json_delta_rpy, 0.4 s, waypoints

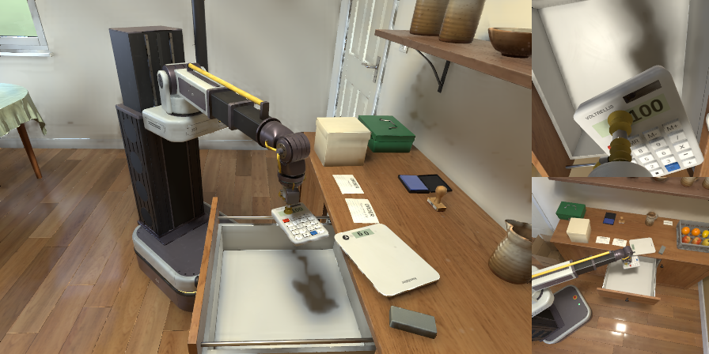R 741 -169 287, 0 0 -100, 63 77 0, 0. Camera 1162 -745 806, -57 65 -50, 74 67 3

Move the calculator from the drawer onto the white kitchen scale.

{"arm": {"position": {"x": 84.4, "y": 31.2, "z": 42.8}, "rotation": {"roll": -0.1, "pitch": 0.1, "yaw": -1.1}}}
